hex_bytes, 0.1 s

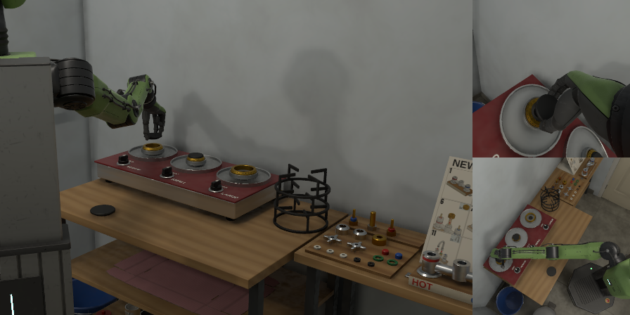R -290 602 2176, 0 100 -1, 39 1 92, 59, tips 15 9 125, 24 83 126, 7 84 125, -10 42 56. Base. Camera 1559, 1 30 95, 100 -2 0

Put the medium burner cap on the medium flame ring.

8038047FF7F77FF7DB893800800800800800800800800800800800800800800800
